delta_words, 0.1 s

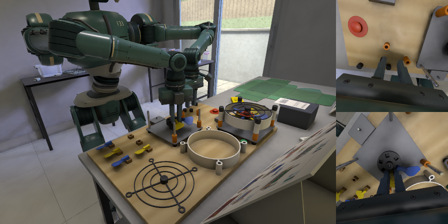R 16 311 608, -1 100 0, 97 1 25, 13. L 89 323 780, 0 100 0, -79 0 -61, 28. Base. Camera 394, -2 42 91, 100 4 0

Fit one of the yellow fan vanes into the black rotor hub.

R left 3 up 15 near 2 cw 1 open 7 L left 17 up 3 near 13 tipaway 0 B500500500
